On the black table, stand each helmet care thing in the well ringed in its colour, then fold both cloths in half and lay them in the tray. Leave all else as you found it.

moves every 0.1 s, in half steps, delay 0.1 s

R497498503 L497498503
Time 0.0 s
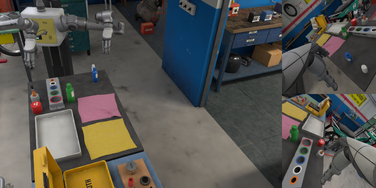C537 R329715617500600500499500400104t509490633i525612635m507613635r489613631e242672650 L443714669500600501501499600104t509510633i525388635m506387635r489387631e458714764

B499502500
B497506500
R500498503 B494512500
B491519500
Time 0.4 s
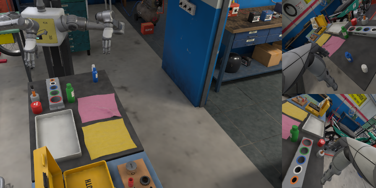C537 R331715618500600500499500400104t509490633i525612635m507613635r489613631e245672651 L444714670500600501501499600104t509510633i525388635m506387635r489387631e460714765

B488526500
B485531500
B482537500
B480542500
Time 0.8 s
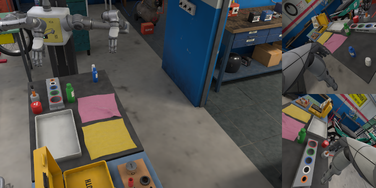C537 R342715623500600500499500400104t509490633i525612635m507613635r489613631e253672655 L456714675500600501501499600104t509510633i525388635m506387635r489387631e469714769

B478547499
B475551500
B473556500
B472560500
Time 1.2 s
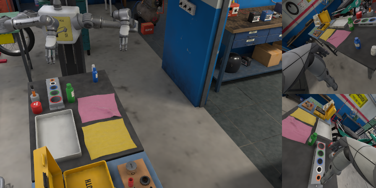C537 R365715634500600500499500400104t509490633i525612635m507613635r489613631e278672667 L478714686500600501501499600104t509510633i525388635m506387635r489387631e494714781

B471563500
B469565500
B468566500
L497496503 B467568499
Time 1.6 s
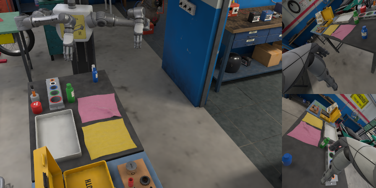C537 R389715644500600500499500400104t509490633i525612635m507613635r489613631e298672676 L502714696500600501502499600104t509510633i525388635m506387635r489387631e514714790

B467568500
B467568500
B468568500
B468567499
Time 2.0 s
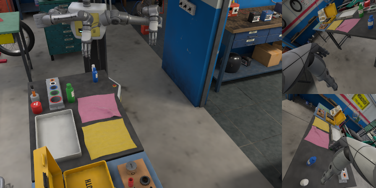C537 R417715658500600500499500400104t509490633i525612635m507613635r489613631e327672689 L531714710500600501502499600104t509510633i525388635m506387635r489387631e542714803

B469565500
B470562500
B472559500
B473556500
